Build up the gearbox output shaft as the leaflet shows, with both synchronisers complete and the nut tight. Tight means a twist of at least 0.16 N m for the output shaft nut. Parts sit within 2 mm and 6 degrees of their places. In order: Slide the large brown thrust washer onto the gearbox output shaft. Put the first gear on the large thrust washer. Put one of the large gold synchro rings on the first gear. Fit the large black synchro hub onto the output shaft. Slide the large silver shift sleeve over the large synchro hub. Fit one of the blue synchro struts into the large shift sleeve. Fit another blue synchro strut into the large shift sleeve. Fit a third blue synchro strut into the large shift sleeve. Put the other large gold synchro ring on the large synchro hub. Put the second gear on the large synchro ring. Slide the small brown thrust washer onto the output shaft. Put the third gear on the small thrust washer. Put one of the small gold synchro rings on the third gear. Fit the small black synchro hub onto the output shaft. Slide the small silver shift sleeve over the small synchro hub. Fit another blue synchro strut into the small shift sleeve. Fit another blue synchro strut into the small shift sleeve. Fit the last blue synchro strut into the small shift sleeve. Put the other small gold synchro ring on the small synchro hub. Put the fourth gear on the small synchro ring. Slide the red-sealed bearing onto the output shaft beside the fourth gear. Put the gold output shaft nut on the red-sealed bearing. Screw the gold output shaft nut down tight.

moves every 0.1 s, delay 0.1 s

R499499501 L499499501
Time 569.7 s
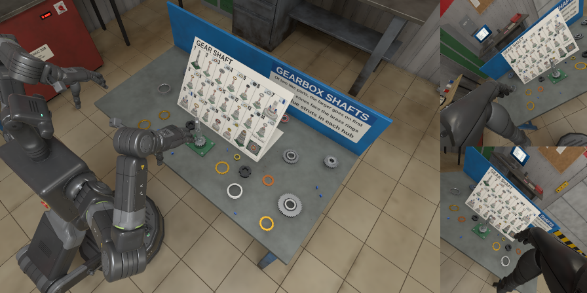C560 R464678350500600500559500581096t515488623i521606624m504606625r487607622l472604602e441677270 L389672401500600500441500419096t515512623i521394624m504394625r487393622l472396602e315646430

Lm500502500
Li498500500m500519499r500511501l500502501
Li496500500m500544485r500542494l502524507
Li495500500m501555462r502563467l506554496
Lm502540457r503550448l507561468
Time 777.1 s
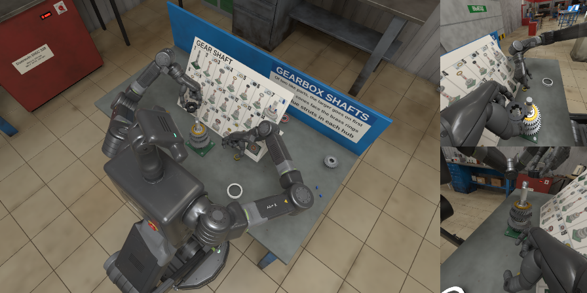C560 R513760393467586461424500565039t515510615i515584616m506544574r490540566l479540559e569723324 L471719428496587451400500509032t515487624i515424625m506455563r490457556l478458551e394729439

L515493469500507500500
L513505473500505500500
L508513482
L503514492
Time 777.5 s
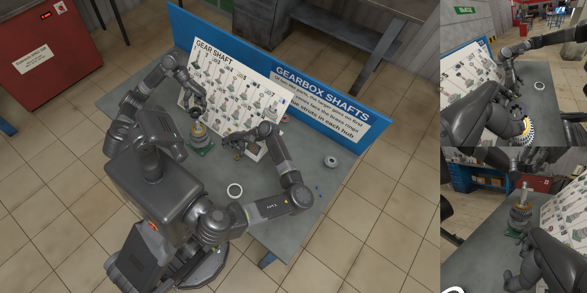C560 R513760393467586461424500565039t515510615i515584616m506544574r490540566l479540559e570723324 L476720418492587451401500516032t515487624i515424625m506455563r490457556l478458551e400731439

L500509498
L499503499500500499500
L500499499
hold
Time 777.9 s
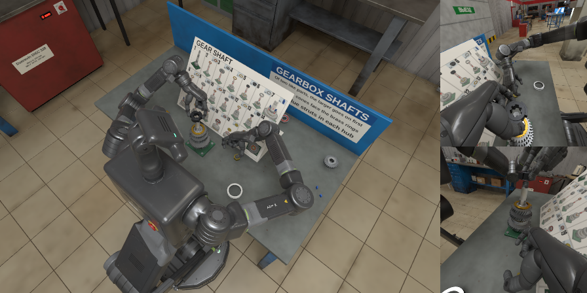C560 R513760393467586461424500565039t515510615i515584616m506544574r490540566l479540559e570723324 L476723418492587451401501516032t515487624i515424625m506455563r490457556l478458551e399733438

hold
L500506499
L499514500
L499523500e492514491
L499527499500499500500
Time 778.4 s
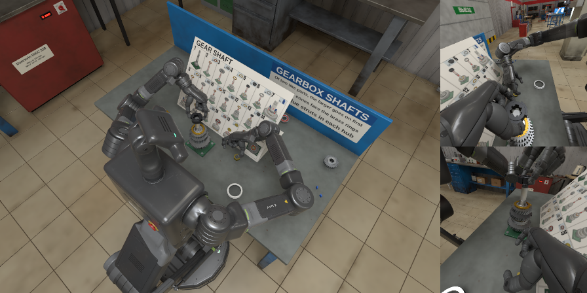C560 R513760393467586461424500565039t515510615i515584616m506544574r490540566l479540559e570723324 L476728418492587451401501516032t515487624i515424625m506455563r490457556l478458551e397736436

L500525498
L500518499
L500512499
L500508499
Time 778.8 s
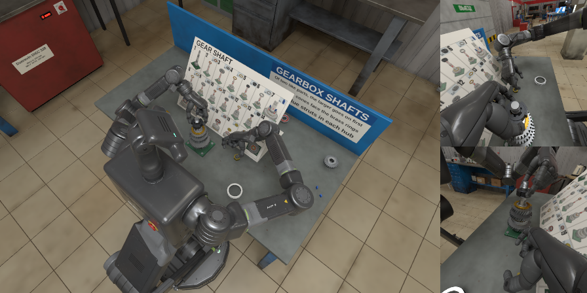C560 R513760393467586461424500565039t515510615i515584616m506544574r490540566l479540559e569723324 L476737418493587451401501515032t515487624i515424625m506455563r490457556l478458551e394740433

L500506499
L500505499
L500503499
hold
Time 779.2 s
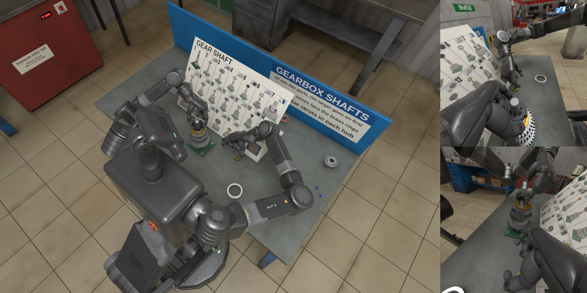C560 R513760393467586461424500565039t515510615i515584616m506544574r490540566l479540559e569723324 L476740418493587451401501515032t515487624i515424625m506455563r490457556l478458551e393741432

hold
L500504499
L500509499
L500511499
L500508499t502482498i502517497
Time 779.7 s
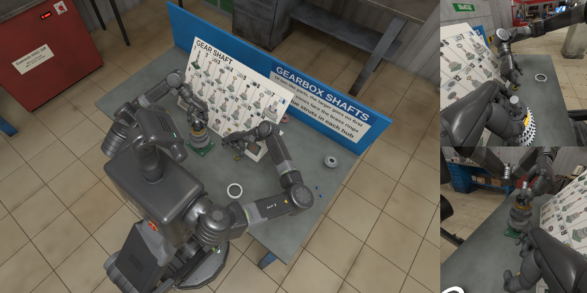C560 R513760393467586461424500565039t515510615i515584616m506544574r490540566l479540559e569723324 L476742418493587451401501515032t515487624i515424625m506455563r490457556l478458551e392742431

L500504499t500494499i500506499
Lt500501500i500499500
Lt500501500i500499500
Lt500501500i500498500
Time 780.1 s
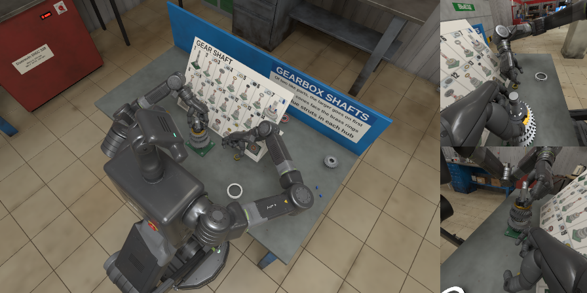C560 R513760393467586461424500565039t515510615i515584616m506544574r490540566l479540559e569723324 L476744418493587451401501515036t515489624i515421625m506455563r490457556l478458551e392743431

Lt500502500i500498500
Lt500505500i500493500m500500502r500501502l500501501
Lt500508500i500490500m500501506r500503503
Lt500505500m500500506r500502506l500501504
Lt500502500m500500506r500501504l501502505
Lm500500505r500500503l501501506
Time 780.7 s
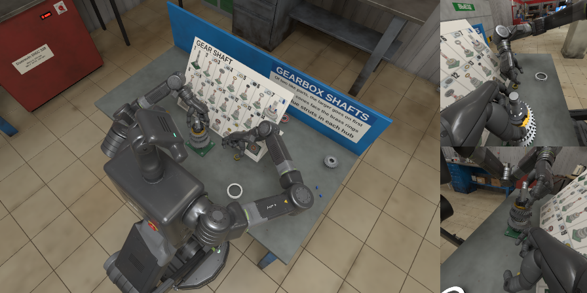C560 R513760393467586461424500565039t515510615i515584616m506544574r490540566l479540559e569723324 L476744418493587451401501515047t515496624i515412625m506456569r490460560l478460553e392742431

Lt500499500m500501504r500499504l500500503
Lm500500503l500500503
Lr500500502
Lm500500501r500500502
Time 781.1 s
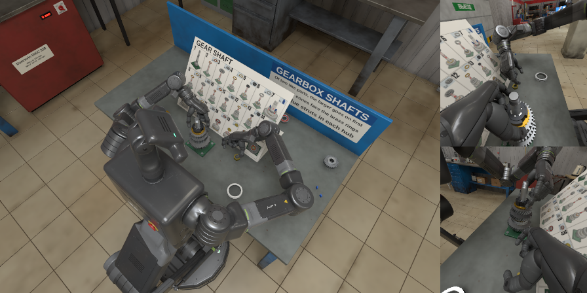C560 R513760393467586461424500565039t515510615i515584616m506544574r490540566l479540559e569723324 L476744418493587451401501515046t515495624i515411625m506456574r490459565l478461559e392742431

hold
Rt500499500i500501501 Lr500500501
Rt501495504i499506505
Rt501488508i499514508
Rt500483507i500516506
Rt500484503i501513502
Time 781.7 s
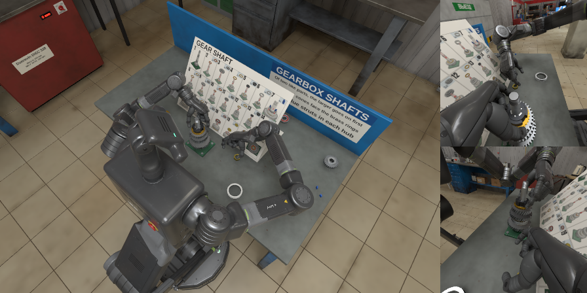C560 R513760393467586461424500565054t516501622i514596623m506544574r490540566l479540559e569723324 L476744418493587451401501515046t515495624i515411625m506456574r490460566l478461559e392742431

Rt502490500i501507500
Rt500495500
hold
hold
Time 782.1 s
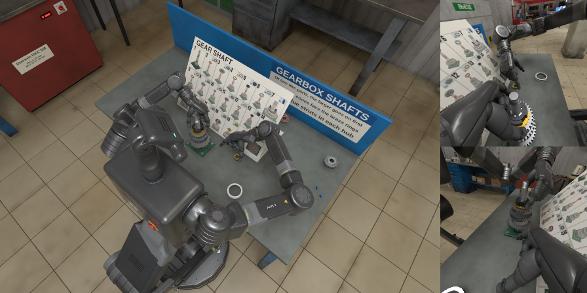C560 R513760393467586461424500565072t516487623i515606624m506544574r490540566l479540559e569723324 L476744418493587451401501515046t515495624i515411625m506456574r490460566l478461559e392742431

R502501491t499511502i500495502 L500494502500501500500
R505503482t499507502i500489502 L500489507
R508506469t500507501 L503488517500501500500
R511509460i500495500 L505491526
